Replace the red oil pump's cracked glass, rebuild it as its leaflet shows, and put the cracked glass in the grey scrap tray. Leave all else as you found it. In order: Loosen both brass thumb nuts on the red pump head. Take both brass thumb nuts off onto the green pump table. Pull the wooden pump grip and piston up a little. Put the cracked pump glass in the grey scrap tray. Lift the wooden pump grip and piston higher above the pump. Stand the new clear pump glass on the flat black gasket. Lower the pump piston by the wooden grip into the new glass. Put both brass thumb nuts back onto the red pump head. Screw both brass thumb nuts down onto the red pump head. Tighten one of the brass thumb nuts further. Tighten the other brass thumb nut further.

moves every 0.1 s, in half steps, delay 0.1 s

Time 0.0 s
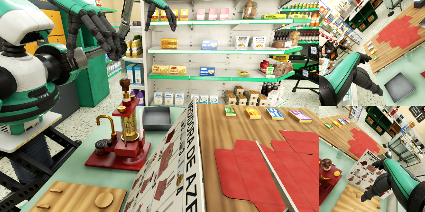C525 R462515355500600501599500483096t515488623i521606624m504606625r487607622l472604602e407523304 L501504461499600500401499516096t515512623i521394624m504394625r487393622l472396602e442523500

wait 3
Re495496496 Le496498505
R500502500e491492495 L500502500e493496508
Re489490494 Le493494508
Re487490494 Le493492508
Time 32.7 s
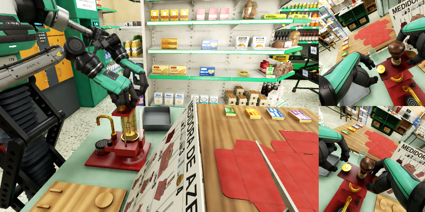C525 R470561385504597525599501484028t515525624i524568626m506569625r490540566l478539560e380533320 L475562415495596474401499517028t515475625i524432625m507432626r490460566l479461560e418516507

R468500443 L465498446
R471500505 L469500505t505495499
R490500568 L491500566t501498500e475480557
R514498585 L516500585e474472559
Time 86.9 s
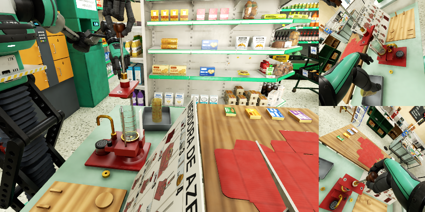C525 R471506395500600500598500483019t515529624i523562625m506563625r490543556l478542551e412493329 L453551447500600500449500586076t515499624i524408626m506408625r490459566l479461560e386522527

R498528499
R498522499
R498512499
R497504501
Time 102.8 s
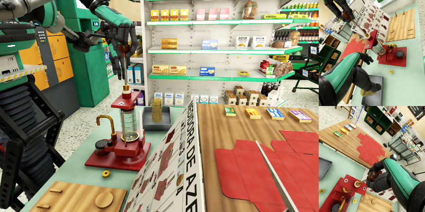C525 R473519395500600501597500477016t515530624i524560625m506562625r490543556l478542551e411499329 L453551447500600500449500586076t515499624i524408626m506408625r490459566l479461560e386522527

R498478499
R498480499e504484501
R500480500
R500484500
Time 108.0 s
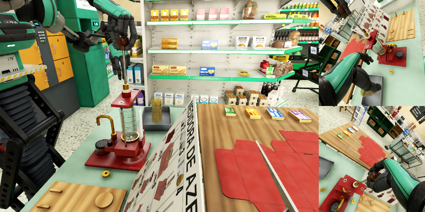C525 R472515396500600501598500482016t515530624i523560625m506562625r490543556l478542551e411497329 L453551447500600500449500586076t515499624i524408626m506408625r490459566l479461560e386522527

hold
hold
hold
hold
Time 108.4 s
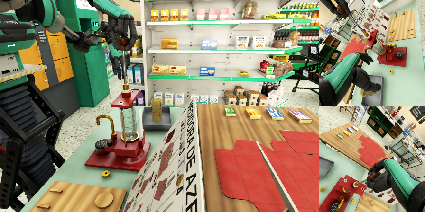C525 R472515396500600501598500482016t515530624i523560625m506562625r490543556l478542551e411497329 L453551447500600500449500586076t515499624i524408626m506408625r490459566l479461560e386522527

hold
Rt501511497i499495498m500494497
hold
hold
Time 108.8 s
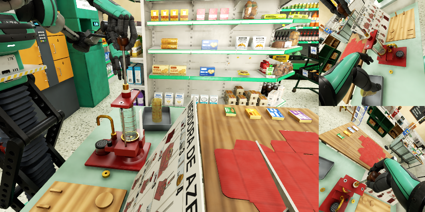C525 R472515396500600501598500482016t515530624i523560625m506562625r490543556l478542551e411497329 L453551447500600500449500586076t515499624i524408626m506408625r490459566l479461560e386522527

hold
hold
hold
hold
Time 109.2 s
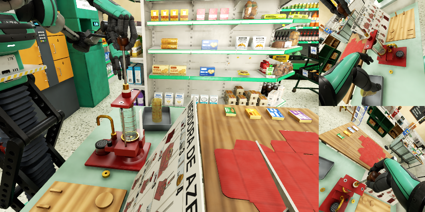C525 R472515396500600501598500482016t515530624i523560625m506562625r490543556l478542551e411497329 L453551447500600500449500586076t515499624i524408626m506408625r490459566l479461560e386522527

hold
hold
hold
hold
hold
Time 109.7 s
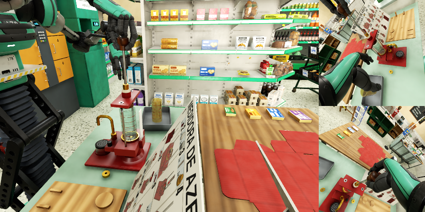C525 R472515396500600501598500482016t515530624i523560625m506562625r490543556l478542551e411497329 L453551447500600500449500586076t515499624i524408626m506408625r490459566l479461560e386522527

R496496501
hold
hold
hold
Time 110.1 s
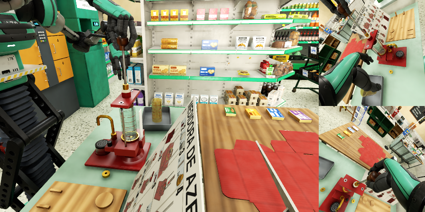C525 R472515396500600501598500482016t515530624i523560625m506562625r490543556l478542551e411497329 L453551447500600500449500586076t515499624i524408626m506408625r490459566l479461560e386522527

R498496499500498500500
hold
hold
R497496501
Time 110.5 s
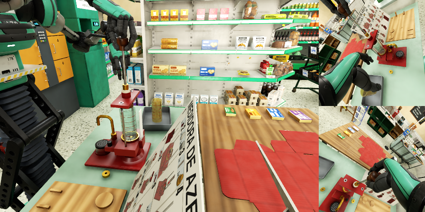C525 R472515396500600501598500483016t515530624i523560625m506562625r490543556l478542551e411497328 L453551447500600500449500586076t515499624i524408626m506408625r490459566l479461560e386522527

hold
hold
R500498500
R500500500
R498502499
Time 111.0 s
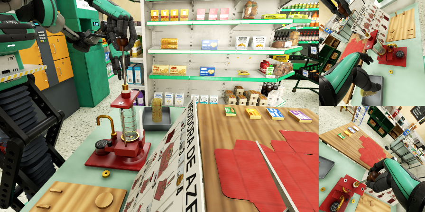C525 R472516396500600501598500483016t515530624i523560625m506562625r490543556l478542551e411497328 L453551447500600500449500586076t515499624i524408626m506408625r490459566l479461560e386522527

R498502499
R497502501
hold
hold
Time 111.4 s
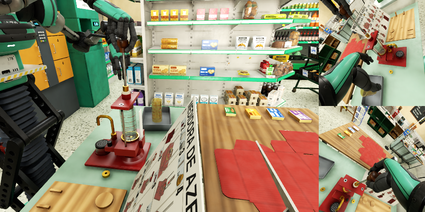C525 R472517396500600501598500483016t515530624i523560625m506562625r490543556l478542551e410498328 L453551447500600500449500586076t515499624i524408626m506408625r490459566l479461560e386522527

hold
R498500499
R498504499
R498506499
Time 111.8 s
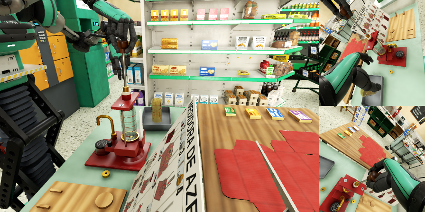C525 R472518396500600501598500483016t515530624i523560625m506562625r490543556l478542551e410498328 L453551447500600500449500586076t515499624i524408626m506408625r490459566l479461560e386522527

R497506501
R497506501
R497506501
hold
